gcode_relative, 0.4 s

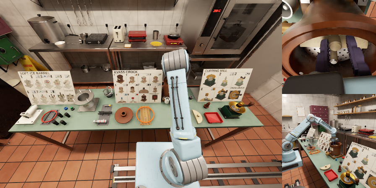R 627 -69 154, -1 -1 -100, 96 27 -1, 26. Base. Head 0 49. Camera 18 185 722, 66 0 -75, 0 -100 0

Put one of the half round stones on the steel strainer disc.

G91 G1 X-2.2 Y-0.2 Z16.0 A0.0 B0.0 C0.0 S25.8
